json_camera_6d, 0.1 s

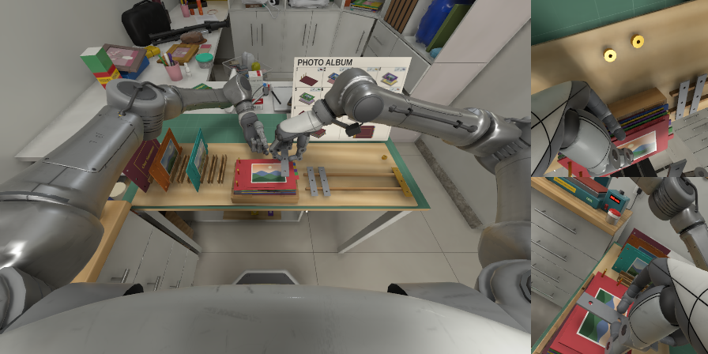R 58 -51 517, -12 66 74, -99 -8 -9, 6, tips 17 36 122, 18 67 124, 7 49 68, -11 47 60. L 0 -96 600, 38 75 -54, -2 -57 -82, 5, tips 16 -36 134, 17 -66 135, 7 -47 79, -11 -43 71. Base. Head 0 55. Camera 540, 0 -57 -82
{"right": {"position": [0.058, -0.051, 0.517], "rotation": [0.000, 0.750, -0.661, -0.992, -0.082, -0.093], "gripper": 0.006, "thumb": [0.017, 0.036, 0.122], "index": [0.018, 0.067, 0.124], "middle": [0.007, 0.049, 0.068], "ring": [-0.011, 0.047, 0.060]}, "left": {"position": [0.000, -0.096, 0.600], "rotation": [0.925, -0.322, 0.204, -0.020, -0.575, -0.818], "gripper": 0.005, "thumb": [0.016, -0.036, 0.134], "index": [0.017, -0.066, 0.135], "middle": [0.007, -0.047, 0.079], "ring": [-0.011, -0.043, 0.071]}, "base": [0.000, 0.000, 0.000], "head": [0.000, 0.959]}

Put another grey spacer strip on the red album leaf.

{"right": {"position": [-0.009, -0.050, 0.518], "rotation": [0.000, 0.760, -0.650, -0.991, -0.086, -0.101], "gripper": 0.000, "thumb": [0.017, 0.042, 0.120], "index": [0.019, 0.059, 0.120], "middle": [0.007, 0.048, 0.068], "ring": [-0.011, 0.046, 0.060]}, "left": {"position": [0.000, -0.096, 0.600], "rotation": [0.925, -0.322, 0.204, -0.020, -0.575, -0.818], "gripper": 0.004, "thumb": [0.016, -0.036, 0.134], "index": [0.017, -0.066, 0.135], "middle": [0.007, -0.047, 0.080], "ring": [-0.011, -0.043, 0.071]}, "base": [0.000, 0.000, 0.000], "head": [-0.001, 0.958]}
